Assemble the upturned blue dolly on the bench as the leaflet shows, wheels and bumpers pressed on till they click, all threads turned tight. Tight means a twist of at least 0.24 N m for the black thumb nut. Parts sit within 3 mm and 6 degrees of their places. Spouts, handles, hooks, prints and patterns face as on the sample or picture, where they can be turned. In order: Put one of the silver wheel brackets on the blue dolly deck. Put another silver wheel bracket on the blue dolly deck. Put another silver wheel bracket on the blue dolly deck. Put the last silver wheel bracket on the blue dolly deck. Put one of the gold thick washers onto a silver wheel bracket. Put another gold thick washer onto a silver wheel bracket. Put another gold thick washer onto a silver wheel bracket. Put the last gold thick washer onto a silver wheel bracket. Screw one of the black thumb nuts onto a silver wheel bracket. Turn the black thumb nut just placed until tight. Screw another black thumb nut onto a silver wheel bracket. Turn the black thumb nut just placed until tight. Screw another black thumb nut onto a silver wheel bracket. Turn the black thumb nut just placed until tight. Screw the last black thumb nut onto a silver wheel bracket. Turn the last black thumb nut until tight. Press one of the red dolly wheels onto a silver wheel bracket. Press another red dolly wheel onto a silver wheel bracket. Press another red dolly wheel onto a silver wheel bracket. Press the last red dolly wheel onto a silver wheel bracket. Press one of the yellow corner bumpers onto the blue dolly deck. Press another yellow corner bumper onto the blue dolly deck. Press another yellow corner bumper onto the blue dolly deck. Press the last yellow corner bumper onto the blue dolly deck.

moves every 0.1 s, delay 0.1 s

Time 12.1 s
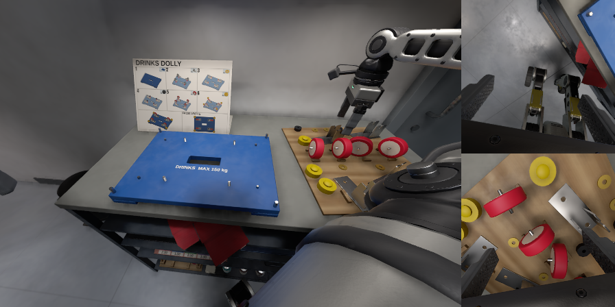C542 R593569360500600500538500593110e610512289 L418542270500600500583500555110e383506210 E466542

R512497516500489500460
R516499522500485500460
R518502524500483500460
R518506524500482500481
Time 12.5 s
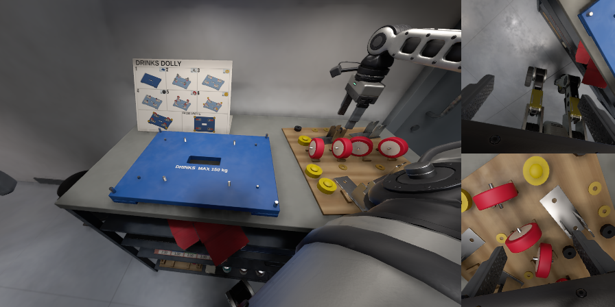C542 R598568365500600500524500597071e609516294 L418542270500600500583500555110e383506210 E466542

R517509524500482499500
R516512522500483499500
R515517519500483500500
R511520514501484500500
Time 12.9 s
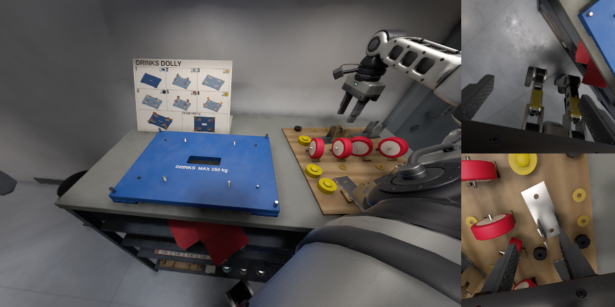C542 R605571375500600500498500600052e605528304 L418542270500600500583500555110e383506210 E466542

R506520509501487499500
R503511504501493499500
R500504501500497500500
R500500500
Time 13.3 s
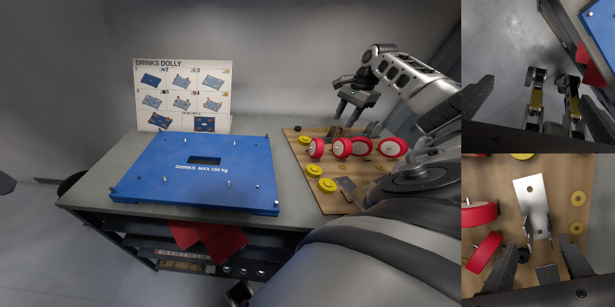C542 R608579379500600500480500598052e602536308 L418542270500600500583500555110e383506210 E466542

hold
hold
R500509500500502499500
R499518500500503499500
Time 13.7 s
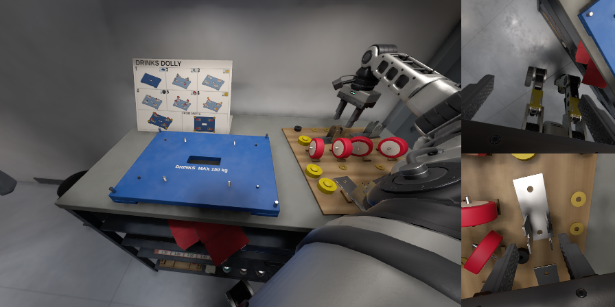C542 R608579379500600500479500598052e602536308 L418542270500600500583500555110e383506210 E466542

R499524500
R500524500
R501521500
R500517500
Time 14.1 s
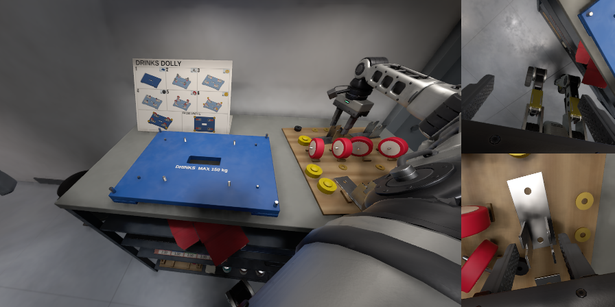C542 R608588379501600500482500598052e603536307 L418542270500600500583500555110e383506210 E466542

R500510500
hold
hold
R500500500501500500460
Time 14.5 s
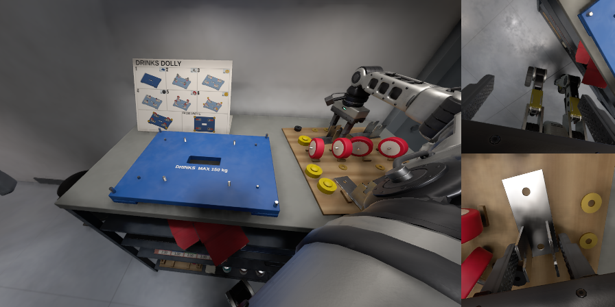C542 R608593379501600500482500598052e603536307 L418542270500600500583500555110e383506210 E466542

R500500500501500500460
R500500500500500500460
R499500500500500500490
R499500500500500500490
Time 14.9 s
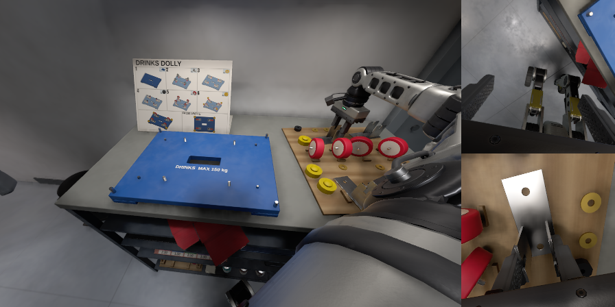C542 R608593379501600500482500598036e603535307 L418542270500600500583500555110e383506210 E466542

R500500500500500500490
hold
hold
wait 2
R499488500
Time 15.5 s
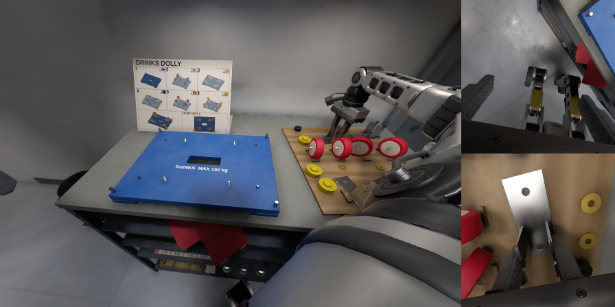C542 R608593379501600500482500598036e603535307 L418542270500600500583500555110e383506210 E466542

R495476499500501500500
R482467497500503500500
R467467493500504500500
R457472491500505500500
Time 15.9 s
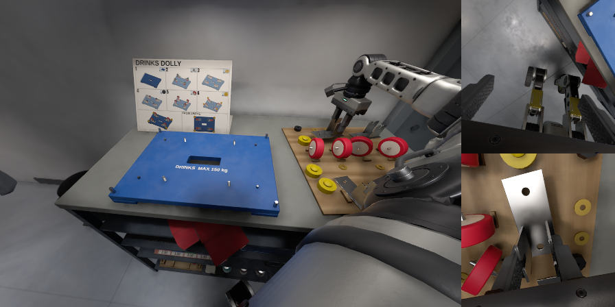C542 R601581378501600500485500599036e604531306 L418542270500600500583500555110e383506210 E466542

R452479490500505501500
R449485489500505501500
R448489489500504501500
R448492489500504500500
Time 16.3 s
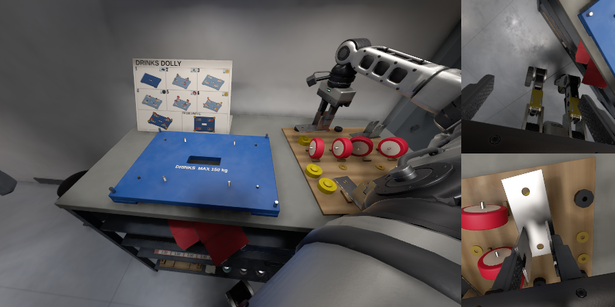C542 R582575374501600501492500600036e604531306 L418542270500600500583500555110e383506210 E466542

R448494490500505500500
R447495490499505501500e480525519
R447496489499505501500e480514518
R447498489500505500500e481506517
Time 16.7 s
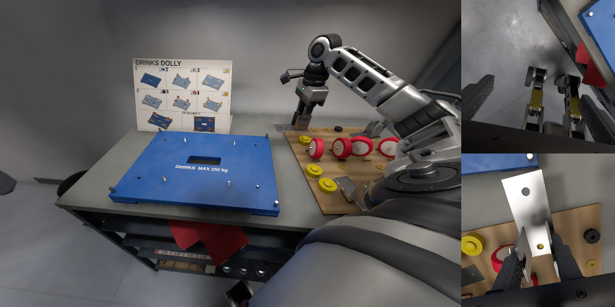C542 R557572369501600500499500600036e595543314 L418542270500600500583500555110e383506210 E466542

R447500489500504500500e479505517
R447502489500504501500e478503517
R448504489500505501500e477500517
R451507490500505501500e477497516
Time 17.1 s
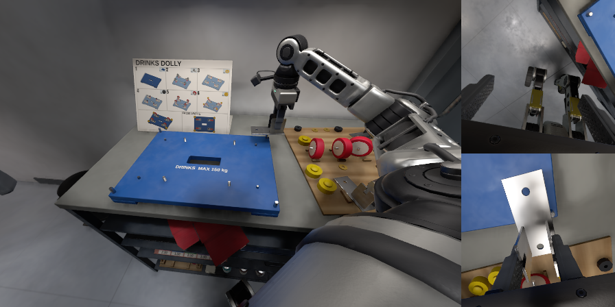C542 R535573365501600500506500600036e586544322 L418542270500600500583500555110e383506210 E466542

R456509491500504501500e478497514
R470513494500503500500e486500508
R484514497e494502503
R494509499
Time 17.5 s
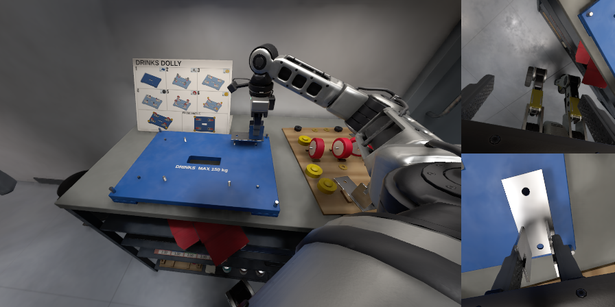C542 R521579362502600500511500599036e579544326 L418542270500600500583500555110e383506210 E466542

R499502499500500501500
hold
R501499500
hold
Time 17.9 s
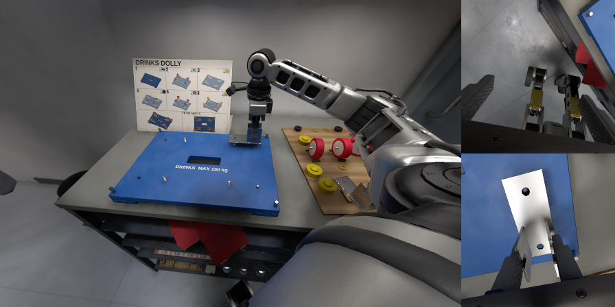C542 R521580362501600500511500599036e580544326 L418542270500600500583500555110e383506210 E466542

R499501499
R498503498
R498504499
R499504500
R500504500
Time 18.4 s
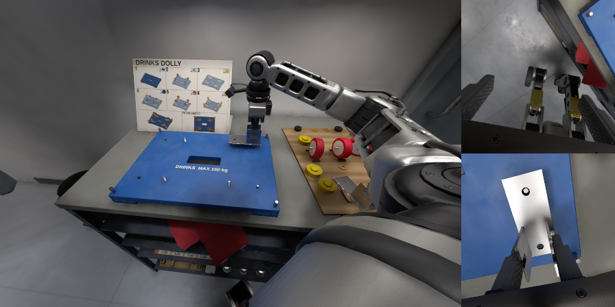C542 R520581361501600500511500599036e579545326 L418542270500600500583500555110e383506210 E466542

R500504499
R500504500
R500504500
R500504500
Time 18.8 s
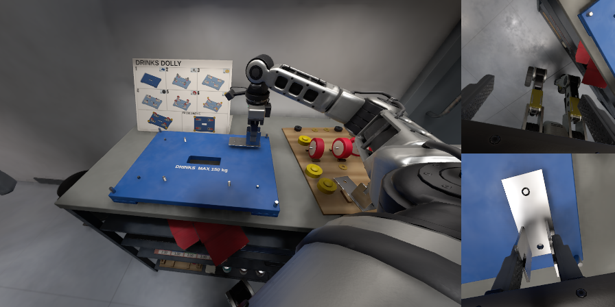C542 R520583361501600500511500599036e580546325 L418542270500600500583500555110e383506210 E466542

R500504500
R500504500
R501504500
hold
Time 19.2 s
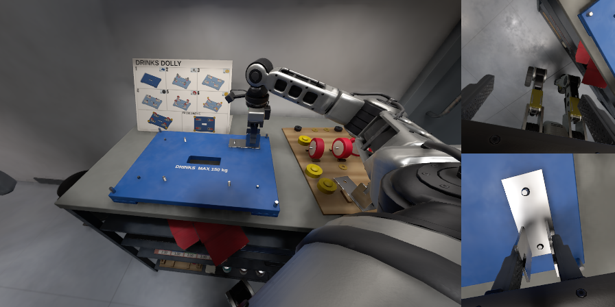C542 R520586361501600500511500599036e580546325 L418542270500600500583500555110e383506210 E466542

hold
hold
R500501500500500500516
hold
hold
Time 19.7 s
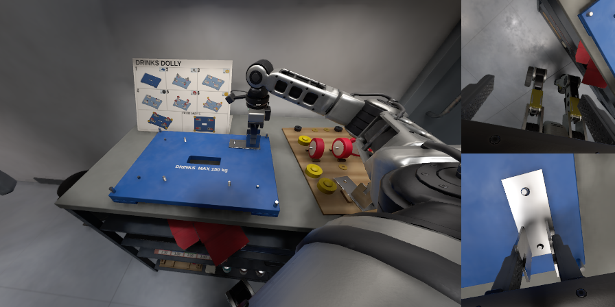C542 R520586362501600500511500599036e580546325 L418542270500600500583500555110e383506210 E466542

hold
R499494500
R500482500
R506471499500499500500
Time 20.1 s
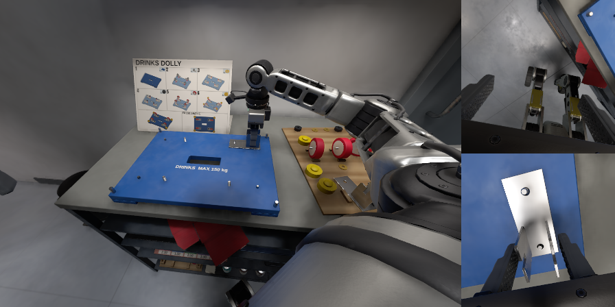C542 R520585361501600500511500599052e580546325 L418542270500600500583500555110e383506210 E466542

R519466498500497500500
R534469497500495500500
R546478495500494500500
R552486493500494500500
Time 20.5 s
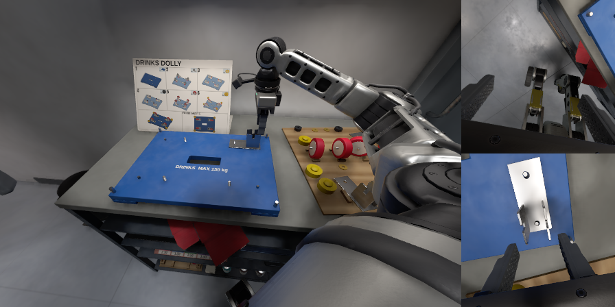C542 R528572361501600500507500600052e585541323 L418542270500600500583500555110e383506210 E466542

R555491491499494500500
R555494490499494500500
R554495488500493500500
R554496487500493500500
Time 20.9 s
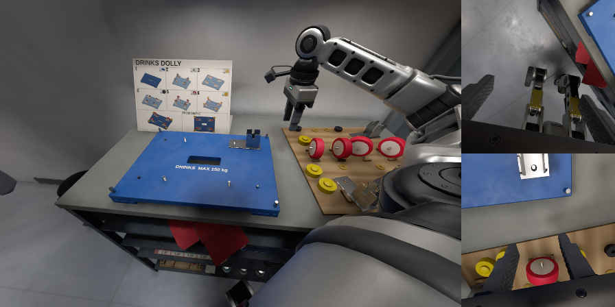C542 R554568356500600500496500600052e604531305 L418542270500600500583500555110e383506210 E466542

R554498485500494500500e525478457
R553499484500494500500
R553500483500494500500
R553501482500494499500
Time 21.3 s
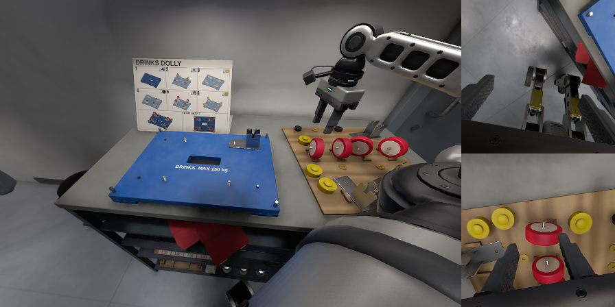C542 R576566350500600500487500599052e614522286 L418542270500600500583500555110e383506210 E466542

R552502480500493499500
R551503478500493500500
R551504477500494500500
R550506477500494500500e504500466
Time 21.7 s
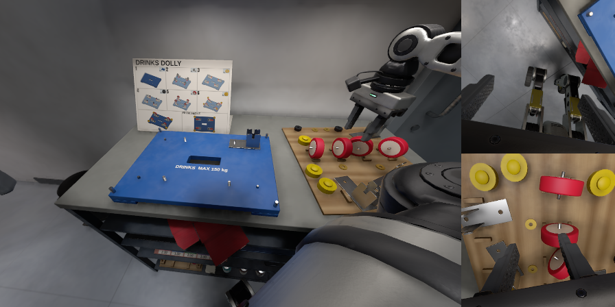C542 R599568341500600501478499597052e617517269 L418542270500600500583500555110e383506210 E466542

R549508475499493500500
R547511475499493500500
R545514474500494499500
R537517477500494499500
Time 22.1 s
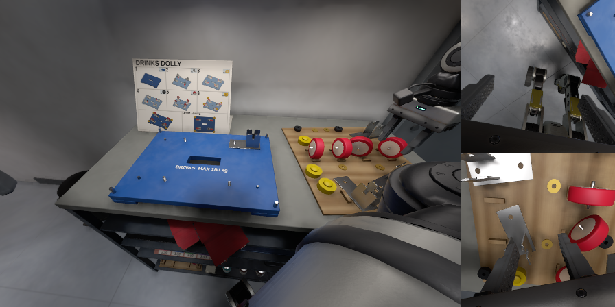C542 R617571331499600500469500595052e617518259 L418542270500600500583500555110e383506210 E466542

R525519485500495499500
R513517492500497500500
R506509497
hold
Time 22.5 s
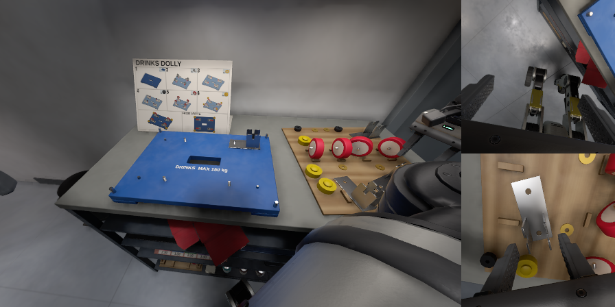C542 R628579324500600500463500593052e617520253 L418542270500600500583500555110e383506210 E466542

hold
hold
hold
R499509500
R499518500
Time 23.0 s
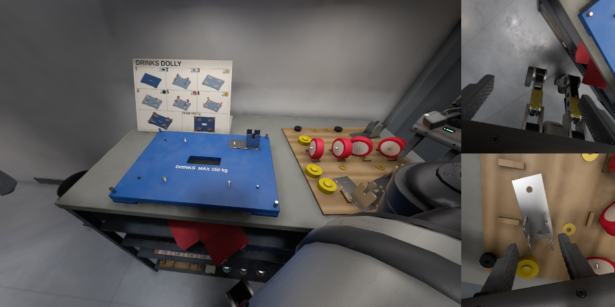C542 R629579324500600500463500593052e617520253 L418542270500600500583500555110e383506210 E466542

R500524500
R500524500
R500522500
R500517500
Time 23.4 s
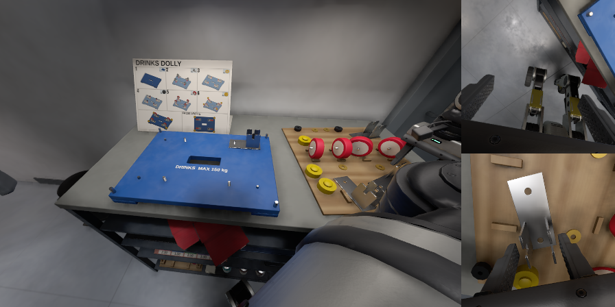C542 R629588324500600500463500593052e618523253 L418542270500600500583500555110e383506210 E466542

R500510500
hold
hold
R500499500500500500460
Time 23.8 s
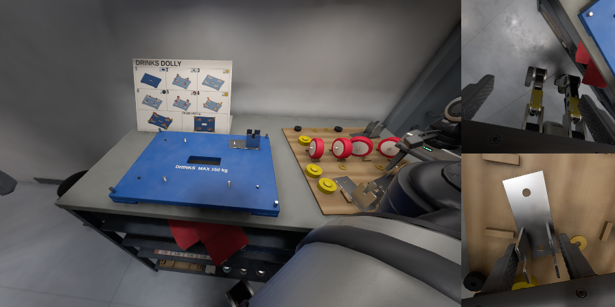C542 R629593324500600500463500593052e618524254 L418542270500600500583500555110e383506210 E466542

R500500500500500500460
R500500500500500500460
hold
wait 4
R500487500500501500500
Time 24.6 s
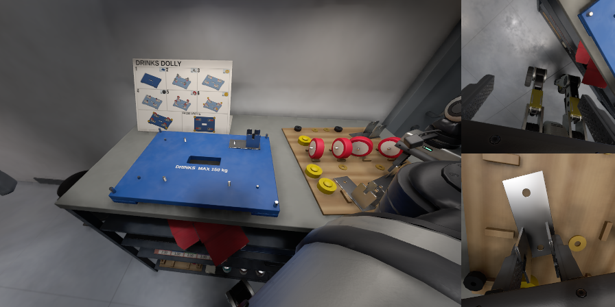C542 R629593324500600500463500593036e618524254 L418542270500600500583500555110e383506210 E466542

R499472500500502500500
R490461499500504500500e498492494
R479457498500506500500
R464465496500506500500
